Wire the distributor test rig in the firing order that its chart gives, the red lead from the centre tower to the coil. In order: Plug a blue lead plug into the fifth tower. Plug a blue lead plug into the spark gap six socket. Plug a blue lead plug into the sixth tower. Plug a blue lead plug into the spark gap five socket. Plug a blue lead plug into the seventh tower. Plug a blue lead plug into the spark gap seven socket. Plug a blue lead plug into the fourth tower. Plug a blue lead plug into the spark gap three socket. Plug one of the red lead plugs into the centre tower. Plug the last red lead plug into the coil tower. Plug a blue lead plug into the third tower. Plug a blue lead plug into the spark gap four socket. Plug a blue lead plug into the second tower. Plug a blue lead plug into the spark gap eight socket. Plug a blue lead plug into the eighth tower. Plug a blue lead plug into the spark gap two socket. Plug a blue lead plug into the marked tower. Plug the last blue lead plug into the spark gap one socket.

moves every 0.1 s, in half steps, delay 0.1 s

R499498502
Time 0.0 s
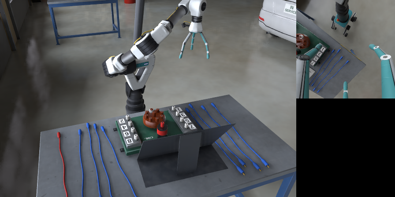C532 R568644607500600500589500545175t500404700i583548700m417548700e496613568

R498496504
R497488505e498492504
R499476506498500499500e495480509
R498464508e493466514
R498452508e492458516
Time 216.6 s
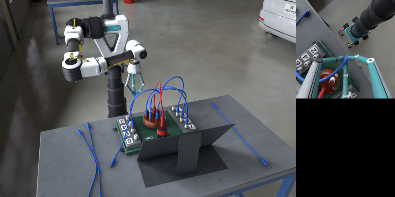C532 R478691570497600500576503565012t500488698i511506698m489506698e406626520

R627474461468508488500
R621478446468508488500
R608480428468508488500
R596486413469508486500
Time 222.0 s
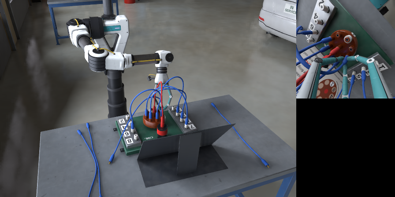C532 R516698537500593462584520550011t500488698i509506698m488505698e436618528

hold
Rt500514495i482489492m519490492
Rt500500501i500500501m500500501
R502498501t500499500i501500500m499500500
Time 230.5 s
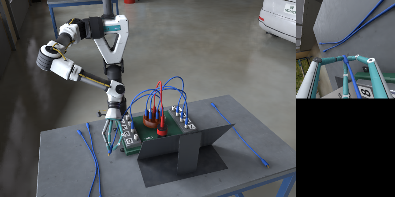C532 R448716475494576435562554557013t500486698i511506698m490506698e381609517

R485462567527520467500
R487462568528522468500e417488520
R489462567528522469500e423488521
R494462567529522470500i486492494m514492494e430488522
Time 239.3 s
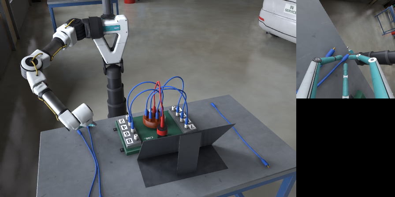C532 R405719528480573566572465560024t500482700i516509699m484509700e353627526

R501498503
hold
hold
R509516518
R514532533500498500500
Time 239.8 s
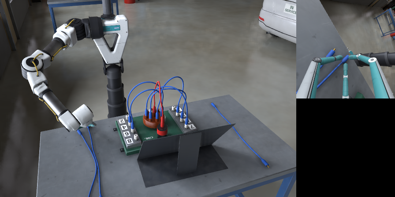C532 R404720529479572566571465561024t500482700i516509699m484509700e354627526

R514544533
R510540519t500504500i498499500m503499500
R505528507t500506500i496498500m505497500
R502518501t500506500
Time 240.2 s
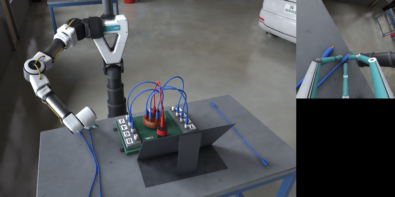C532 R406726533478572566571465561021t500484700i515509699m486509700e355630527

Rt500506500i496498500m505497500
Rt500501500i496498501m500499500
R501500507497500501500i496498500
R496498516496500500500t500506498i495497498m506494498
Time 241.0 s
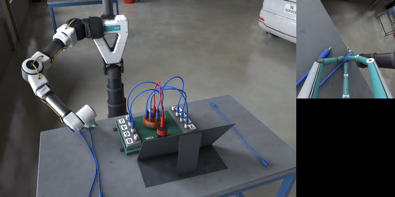C532 R404727537479574564570467563011t500489700i510506699m489508700e352630528

R474500588488502496500t500511496i490494496m514490494
R476506584490502497500t500512495i489493495m515489493e440488532
R479514575490502497500t500513496i489493496m516487493
R482518563493500496500t500514495i489494496m517485492
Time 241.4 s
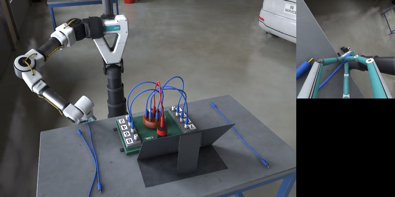C532 R400728551480579559570470564009t500490699i508505698m490509700e341628533

R486516547493500496500t500515495i487493495m518484491
R491510534495500497500t500512496i490494496m514488494
R496506520t500504499i497498499m505496498
Rt500499500i501500500m499500500
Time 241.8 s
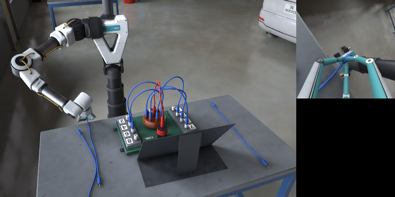C532 R397731558482581555570471566009t500490699i508505698m490509700e336628537

Rt500499500i502501500m499501500
Rt500498500i502501500m498501500
Rt500498500i503502500m498501500
Rt500494500i505503501m496501500
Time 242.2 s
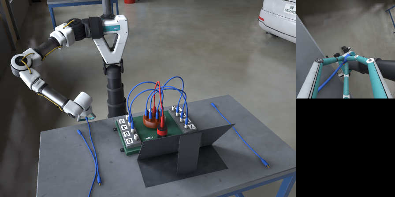C532 R397731558482581555570471566014t500488700i510506698m488510700e336628537

Rm497500500
Ri503502501m498499500
hold
Rt500498500i503502501m498500500
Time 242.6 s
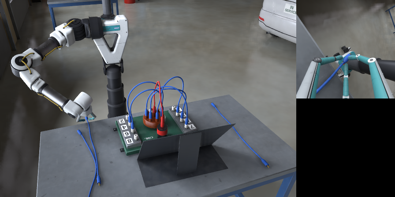C532 R397731558482581555570471566023t500482700i514508699m484510700e336628537

R500498504t500494500i506503500m495502499
R499498506
hold
hold
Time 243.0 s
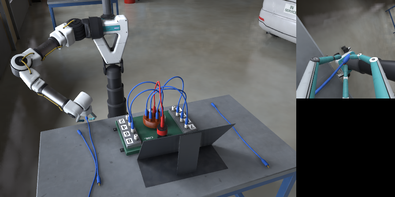C532 R397731559482581555570471566034t500476700i520512699m480512699e335628537

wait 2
R501504507500498500500t500502500i499499500m501499500
R502510510500496500500t500507498i493496498m507496498
R502510510t500503500i498499500m501499500
Rt500504501i497498501m503498501
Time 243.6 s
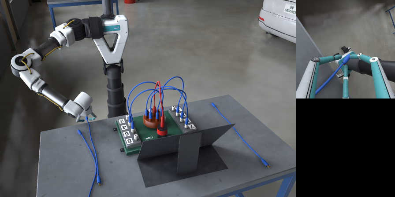C532 R397732559482581555569471566029t500479699i518510699m481511699e336629537

Rt500503501i498499501
Rt500505500i496498500m503498500
Rt500506500i495497500m504498500
Rt500506500m504498500
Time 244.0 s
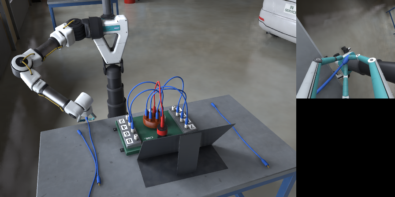C532 R397733560481581555568471567021t500484700i514508699m484509699e336629537

Rt500506500i495498500m501500500
Rt500507497i491495496m509495496
Rt500515493i481488491m520488491
Rt500522490i472483485m531482485
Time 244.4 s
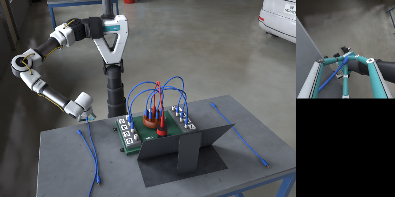C532 R397733560481581555568471567015t500489700i511507700m485509700e336629537

hold
R501496503i475485487m530482485
R501486503
R501474503
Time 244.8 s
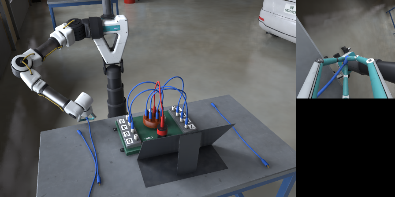C532 R397733560481581555568471567011t500491698i509506698m486508699e336629537

R503456504
R503446504
R501454503
hold
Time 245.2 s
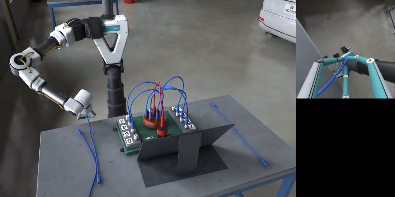C532 R397727560481581555568471567011t500491698i509506698m486508699e334627537

hold
hold
hold
hold
hold
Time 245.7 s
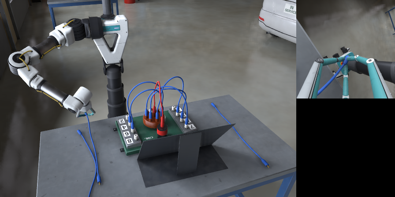C532 R397724560481581555568471567011t500491698i509506698m486508699e334625538

hold
hold
Rt499520492i475486488m530481485
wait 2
Rt499520492m529482486
hold
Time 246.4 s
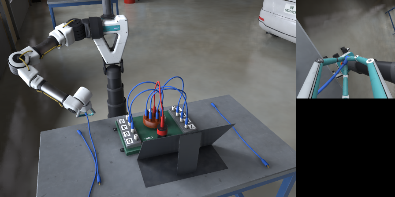C532 R397724560481581555568471567011t500491698i508506698m486508699e334625538

hold
hold
Rt499520492m531484486
hold
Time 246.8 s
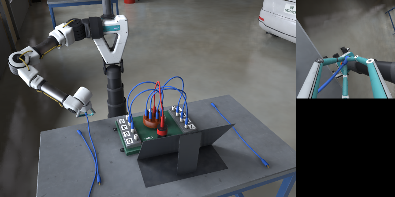C532 R397724560481581555568471567011t500491698i508507698m485507699e334625538

hold
hold
R514488503494500499500
R528474506488500496500
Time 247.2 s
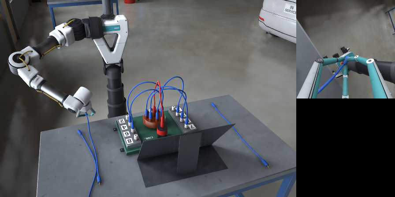C532 R397724560481581555568471567011t500491698i508507698m485507699e334625538

R554452508477500492500t499519492i477484488
R574436510467500489500t499519492
R593422513460500486500t499519492m531484485e518458478
R603418516456500486500t499519492
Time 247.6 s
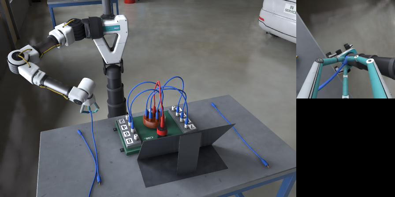C532 R406718560485589544567477570011t500491698i508506698m486508699e334623536

R607418520457502484500t499519492m532484485
R610424522455502483500t498519492
R615432527455502483500t498519492
R618438529455502483500t498519493e622468440
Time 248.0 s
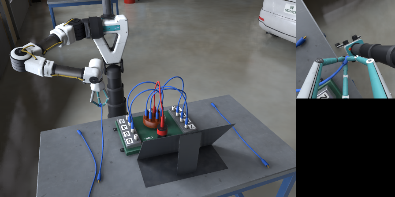C532 R424705561493598520566489574011t500491698i508506698m486508699e343616530

R622446535455502483500t498519493
R622452535455502483500t498519493
R615460536457500484500t498519493i477485489
R604468535461500484500t498519492m532483484e661548483
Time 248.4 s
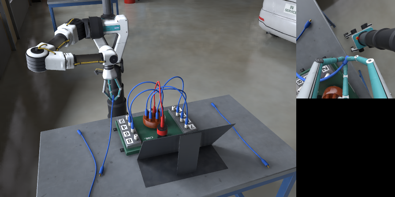C532 R444697564503600494566503575011t500491698i508506698m486508699e367612519

R603474532463500485500t498519493e644632511
R608476532463502485500t498519493i478485489m533483484e644688540
R619472527463502485500t498519493i478486489m532483485e654666555
R628470518468502488500t498519492m533483484
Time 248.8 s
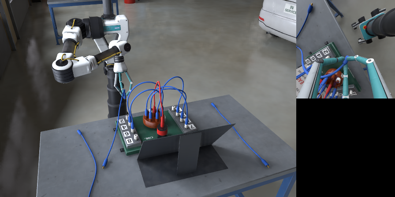C532 R464692568512595471567514573011t500491698i509505698m487508699e401634521

R632470507475502491500t498519492
R634474487t498519492e607466516
R627476465t498519493m532482484
R619480441t498519493
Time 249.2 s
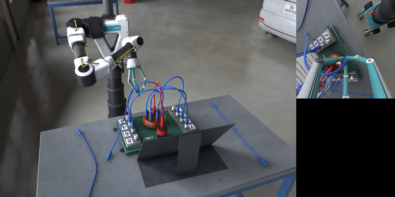C532 R484688567514591462568519571011t500491698i509506698m487509699e418637526

R610482425t498519493
R598488414t498519492m531482484
R584498413t498519492m532482484
R564510425t498519493i478487490m531482485
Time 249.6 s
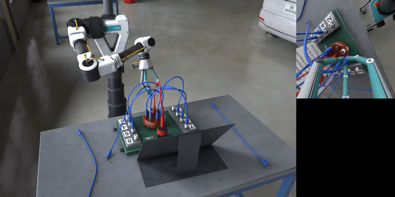C532 R501686555514591461568519571011t500490698i509505698m487508698e424630526

R544520442t498519493
R524524463t498519493
R513520480t498519493
R506512492t498519492
